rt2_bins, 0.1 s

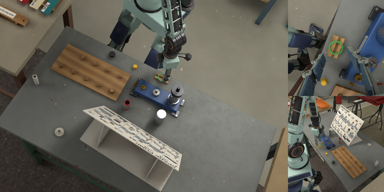R 225 269 70, 0 -1 -100, 61 79 -1, 61. Base. Camera 978 559 1495, -38 -18 -91, -64 75 12

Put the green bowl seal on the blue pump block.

0 128 128 126 128 128 128 142 128 128 128
